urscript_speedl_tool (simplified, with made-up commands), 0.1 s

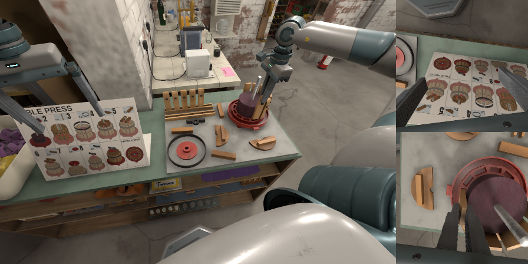R 292 412 544, 0 100 0, -17 0 99, 11. L -334 275 277, 0 100 0, -90 0 -44, 128. Base. Camera 609, 0 76 64, 100 0 0

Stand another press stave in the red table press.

right: speedl(in_tool([0.005, 0.004, 0.002, 0.00, 0.00, 0.00]), a=5)
right: rq_move(255)
left: speedl(in_tool([0.000, 0.000, 0.000, 0.00, 0.00, 0.00]), a=5)
left: rq_move(0)
set_base([0.000, 0.000, 0.00])
